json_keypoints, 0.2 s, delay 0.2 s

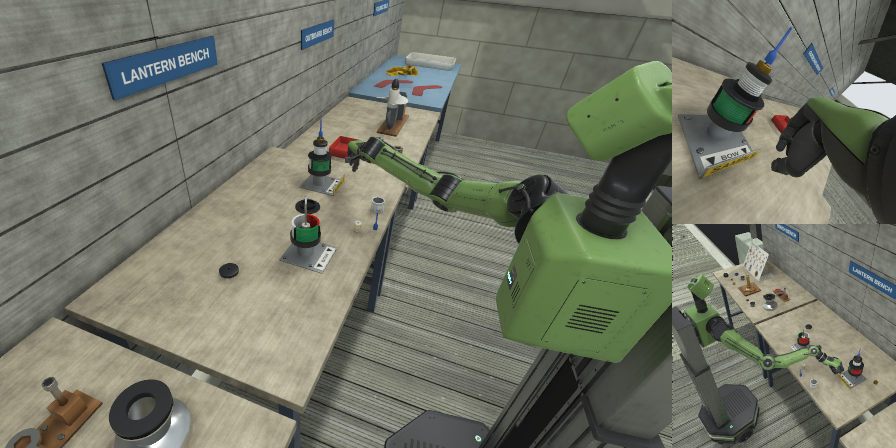R 540 -730 130, 13 -39 -91, 43 -80 41, 8, tips 14 21 125, 20 46 119, 5 43 110, -10 38 60. Base. Camera 370 532 778, 14 -79 -59, -98 -21 5
{"arm": {"points": [523.8, -683.9, 239.8, 533.8, -719.1, 124.7, 545.9, -741.7, 136.1], "thumb": [13.9, 21.1, 124.8], "index": [20.0, 45.6, 119.0], "middle": [4.9, 42.8, 110.1], "ring": [-9.8, 38.0, 60.5]}, "base": [0.0, 0.0, 0.000]}

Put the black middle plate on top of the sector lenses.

{"arm": {"points": [554.4, -651.4, 218.1, 540.9, -679.8, 97.3, 584.1, -726.1, 122.7], "thumb": [14.7, 3.0, 124.3], "index": [14.7, 89.8, 125.7], "middle": [6.2, 43.0, 74.8], "ring": [-9.9, 39.6, 65.8]}}
